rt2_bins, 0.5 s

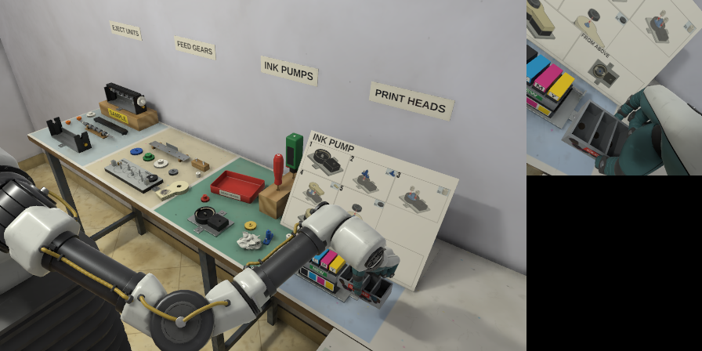R 480 -627 131, 0 0 -100, 100 1 0, 31, tips 15 16 124, 14 79 125, 7 44 65, -10 41 58, -21 41 52. Base. Camera -110 -838 803, 64 54 -55, 64 -77 -2

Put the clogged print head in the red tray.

0 122 223 136 128 128 148 212 128 128 128 128 128 128 128 129 127 128 129 127 128 128 128 128 128 128
